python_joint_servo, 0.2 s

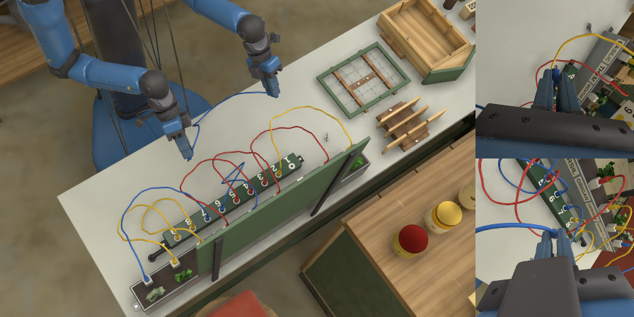R joints -31 -9 126 -20 -80 -40, 468 -69 181, 66 1 -75, 69 -38 61, 12. L joints 9 -19 132 1 -79 -83, 425 264 147, 55 6 -83, 80 25 55, 12. Torso joints 756. Base. Camera 997 -348 1620, -28 25 -93, 56 83 6
right.servo_j([-0.542, -0.153, 2.198, -0.346, -1.401, -0.700])
right.gripper.move(0.012)
left.servo_j([0.155, -0.329, 2.295, 0.024, -1.380, -1.450])
left.gripper.move(0.012)
torso.move(0.756)
base.move(0.000, 0.000, 0.000)

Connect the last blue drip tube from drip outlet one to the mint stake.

right.servo_j([-0.592, -0.032, 2.121, -0.328, -1.434, -0.587])
right.gripper.move(0.000)
left.servo_j([0.174, -0.303, 2.289, 0.062, -1.404, -1.434])
left.gripper.move(0.000)
